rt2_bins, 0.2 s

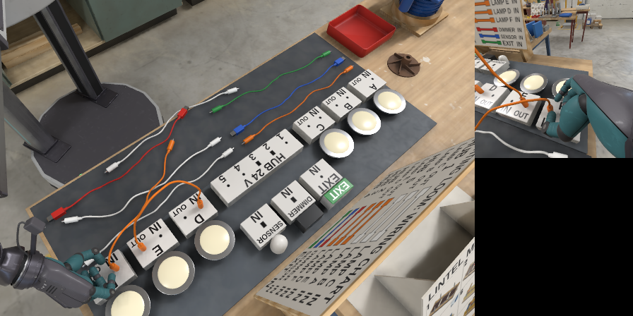R 698 -478 65, 14 61 -78, 91 -39 -14, 8, tips 18 29 104, 18 67 104, 6 36 86, -9 31 78, -18 32 70. Base. Camera 984 -482 769, -22 44 -87, 89 46 1

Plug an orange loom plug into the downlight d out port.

0 109 124 149 128 128 128 249 128 133 126 128 124 126 128 127 126 128 127 126 129 128 126 128 128 128
